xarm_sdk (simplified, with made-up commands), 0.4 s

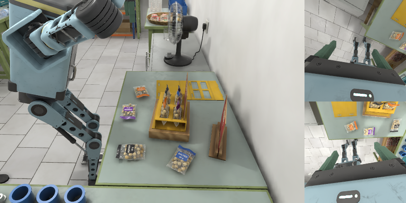R 386 -194 405, 0 0 -100, 0 -100 0, 110. L 383 201 335, 0 0 -100, 0 -100 0, 110. Base. Camera 342 -1037 605, 12 79 -60, 99 -15 -1
right.set_servo_cartesian([386.2, -193.6, 404.7, -180.0, -0.1, 0.0])
right.set_gripper_position(850)
left.set_servo_cartesian([382.9, 201.2, 334.9, 179.9, -0.1, 0.0])
left.set_gripper_position(850)
base.move(0.0, 0.0, 0.0)

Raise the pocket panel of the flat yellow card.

right.set_servo_cartesian([386.1, -193.1, 404.9, -180.0, -0.1, 0.0])
left.set_servo_cartesian([383.0, 201.6, 335.0, 179.9, -0.1, 0.1])
base.move(44.1, -17.8, 10.4)
